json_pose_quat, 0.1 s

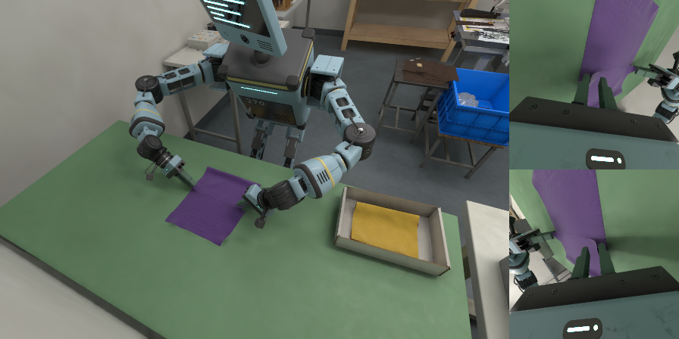R 598 -117 30, 3 73 -69, -2 -69 -73, 18. L 611 113 26, -2 -72 -69, -1 -69 72, 18. Base. Camera 1030 388 751, -60 -31 -73, -41 91 -5
{"right": {"position": [0.598, -0.117, 0.030], "rotation": [0.397, -0.918, 0.013, -0.008], "gripper": 0.018}, "left": {"position": [0.611, 0.113, 0.026], "rotation": [0.394, 0.919, -0.011, -0.008], "gripper": 0.018}, "base": [0.000, 0.000, 0.000]}

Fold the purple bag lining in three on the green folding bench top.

{"right": {"position": [0.594, -0.138, 0.049], "rotation": [0.397, -0.918, 0.012, -0.008]}, "left": {"position": [0.609, 0.136, 0.040], "rotation": [0.394, 0.919, -0.012, -0.008]}}
